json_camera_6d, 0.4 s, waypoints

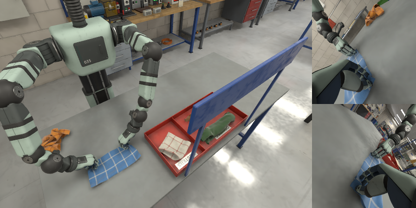R -314 299 766, 2 69 72, 84 -41 37, 13, tips 12 28 105, 18 58 105, 3 50 106, -10 46 102. L -160 214 846, 0 71 71, 79 -44 43, 7, tips 12 -30 105, 17 -53 106, 3 -45 106, -11 -41 103. Base. Camera 770, -1 -69 -72
{"right": {"position": [-0.314, 0.299, 0.766], "rotation": [-0.548, -0.598, 0.585, 0.836, -0.406, 0.369], "gripper": 0.013, "thumb": [0.012, 0.028, 0.105], "index": [0.018, 0.058, 0.105], "middle": [0.003, 0.050, 0.106], "ring": [-0.010, 0.046, 0.102]}, "left": {"position": [-0.160, 0.214, 0.846], "rotation": [-0.617, -0.557, 0.556, 0.787, -0.437, 0.435], "gripper": 0.007, "thumb": [0.012, -0.030, 0.105], "index": [0.017, -0.053, 0.106], "middle": [0.003, -0.045, 0.106], "ring": [-0.011, -0.041, 0.103]}, "base": [0.000, 0.000, 0.000]}

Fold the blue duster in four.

{"right": {"position": [-0.315, 0.302, 0.768], "rotation": [-0.547, -0.601, 0.583, 0.837, -0.403, 0.370], "gripper": 0.003, "thumb": [0.012, 0.036, 0.104], "index": [0.018, 0.057, 0.105], "middle": [0.003, 0.048, 0.105], "ring": [-0.010, 0.039, 0.102]}, "left": {"position": [-0.158, 0.216, 0.851], "rotation": [-0.618, -0.560, 0.552, 0.786, -0.445, 0.429], "gripper": 0.000, "thumb": [0.013, -0.040, 0.103], "index": [0.017, -0.049, 0.105], "middle": [0.003, -0.043, 0.104], "ring": [-0.011, -0.042, 0.102]}, "base": [0.000, 0.000, 0.000]}
